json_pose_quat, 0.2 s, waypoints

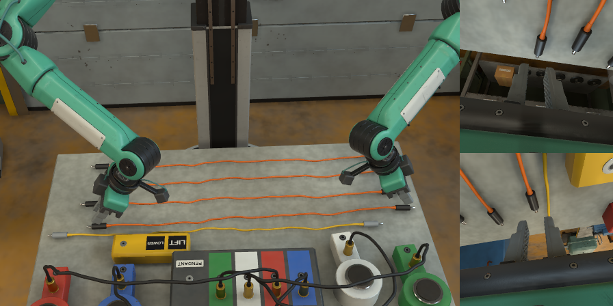R 550 -302 57, 0 -53 -85, 100 0 1, 21. L 530 403 58, 4 53 -85, -100 6 -1, 21. Base. Camera 1355 -41 1108, -68 3 -73, 5 100 0
{"right": {"position": [0.550, -0.302, 0.057], "rotation": [0.198, 0.680, 0.679, -0.194], "gripper": 0.021}, "left": {"position": [0.530, 0.403, 0.058], "rotation": [0.206, -0.659, 0.699, 0.187], "gripper": 0.021}, "base": [0.000, 0.000, 0.000]}

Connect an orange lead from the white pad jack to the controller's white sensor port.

{"right": {"position": [0.548, -0.304, 0.039], "rotation": [0.200, 0.671, 0.688, -0.192]}, "left": {"position": [0.529, 0.402, 0.038]}}
